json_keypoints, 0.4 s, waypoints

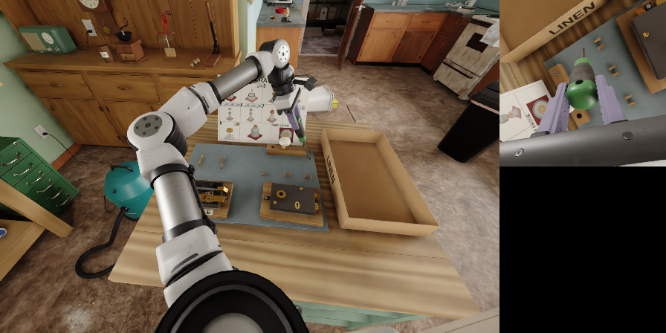R 753 -286 246, -12 -41 -90, -82 55 -14, 31. Base. Camera 248 -17 613, 67 -14 -73, -21 -98 0
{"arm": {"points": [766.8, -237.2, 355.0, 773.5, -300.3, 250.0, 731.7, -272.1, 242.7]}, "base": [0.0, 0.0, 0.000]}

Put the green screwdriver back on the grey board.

{"arm": {"points": [792.1, -228.3, 312.0, 796.4, -291.9, 208.2, 756.3, -279.7, 207.5]}, "base": [0.1, 0.0, 0.000]}
